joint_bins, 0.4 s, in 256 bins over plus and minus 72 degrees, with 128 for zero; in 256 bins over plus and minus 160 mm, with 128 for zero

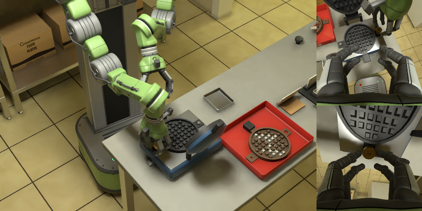R joints -8 27 16 71 116 153 103, 586 -127 95, 0 0 -100, 94 35 0, 34, tips 19 -25 146, 18 25 146, -18 19 144, -18 -19 145. L joints -44 -26 56 100 121 116 -104, 454 -40 190, 62 -12 -78, -19 -98 0, 46, tips 18 31 147, 18 -31 147, -18 -31 147, -18 32 147. Torso joints 676. Base. Camera 1474 -600 1390, -60 33 -73, 48 88 0

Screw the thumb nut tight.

126 128 136 115 137 118 51 66 128 128 128 128 128 128 128 129 129 128 127 128 128 128 128 128 128 128 128 93 128 128 128 128 128 128 128 128 128 128 128 128 128 128 128 128
